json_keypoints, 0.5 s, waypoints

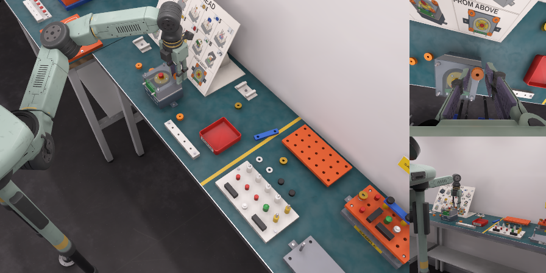R 744 -129 120, 0 0 -100, -12 -99 0, 32. Base. Camera 44 -779 1144, 44 34 -83, 58 -81 -3
{"arm": {"points": [743.8, -128.7, 240.0, 747.2, -103.1, 119.9, 740.7, -154.8, 120.1]}, "base": [0.0, 0.0, 0.000]}

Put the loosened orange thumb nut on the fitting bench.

{"arm": {"points": [744.0, -128.7, 239.7, 768.0, -119.3, 119.6, 719.3, -138.1, 119.8]}}
